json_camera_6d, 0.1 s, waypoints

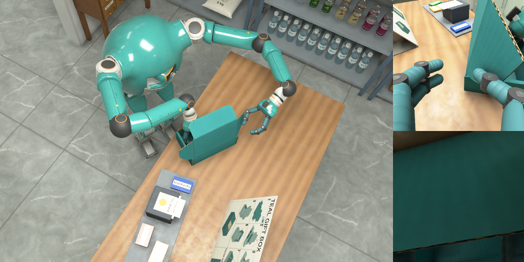R 4 56 1705, 20 77 61, 94 -33 11, 40, tips 0 -29 145, 12 28 146, -12 28 147. L 231 -18 1612, -70 70 13, -61 -68 41, 41, tips 0 29 145, 12 -29 147, -12 -29 146. Base. Camera 1572, 4 -44 -89
{"right": {"position": [0.004, 0.056, 1.705], "rotation": [-0.284, -0.547, 0.787, 0.937, -0.333, 0.107], "gripper": 0.040, "thumb": [0.000, -0.029, 0.145], "index": [0.012, 0.028, 0.146], "middle": [-0.012, 0.028, 0.147]}, "left": {"position": [0.231, -0.018, 1.612], "rotation": [-0.376, -0.202, -0.904, -0.609, -0.682, 0.405], "gripper": 0.041, "thumb": [0.000, 0.029, 0.145], "index": [0.012, -0.029, 0.147], "middle": [-0.012, -0.029, 0.146]}, "base": [0.000, 0.000, 0.000]}

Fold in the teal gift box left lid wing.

{"right": {"position": [0.003, 0.061, 1.713], "rotation": [-0.290, -0.563, 0.774, 0.939, -0.325, 0.115], "gripper": 0.043, "thumb": [0.000, -0.031, 0.147], "index": [0.012, 0.029, 0.148], "middle": [-0.012, 0.027, 0.147]}, "left": {"position": [0.208, -0.023, 1.615], "rotation": [-0.376, -0.200, -0.905, -0.545, -0.742, 0.391], "gripper": 0.043, "thumb": [0.000, 0.030, 0.146], "index": [0.012, -0.029, 0.147], "middle": [-0.012, -0.029, 0.146]}, "base": [0.000, 0.000, 0.000]}
